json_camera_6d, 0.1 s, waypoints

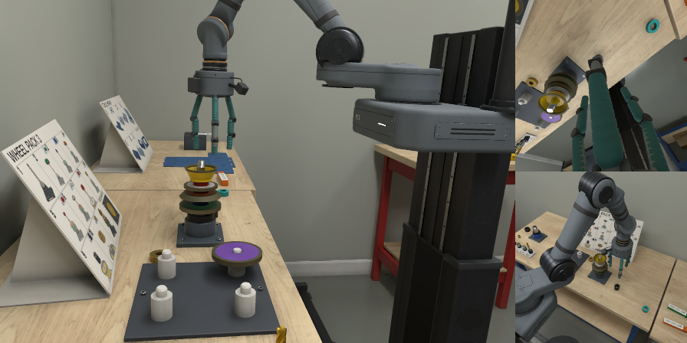R -118 -65 1131, -4 97 23, -15 -23 96, 88. Base. Camera 403, 4 -97 -23
{"arm": {"position": [-0.118, -0.065, 1.131], "rotation": [-0.988, -0.006, -0.156, -0.150, -0.230, 0.961], "gripper": 0.088}, "base": [0.000, 0.000, 0.000]}

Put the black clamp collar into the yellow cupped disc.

{"arm": {"position": [-0.122, -0.016, 1.151], "rotation": [-0.988, -0.009, -0.152, -0.145, -0.239, 0.960], "gripper": 0.088}, "base": [0.000, 0.001, 0.000]}
